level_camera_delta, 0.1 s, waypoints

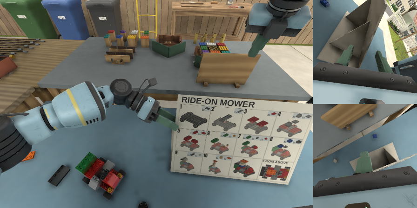R 295 186 402, 10 96 28, 95 0 -33, 0. L 60 380 282, 87 39 -32, -9 -50 -86, 60. Base. Head -7 46. Camera 1297, 0 72 70, 100 0 0

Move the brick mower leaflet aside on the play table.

R500501501500501500500 L523511491501500501500 B500500500 E501500
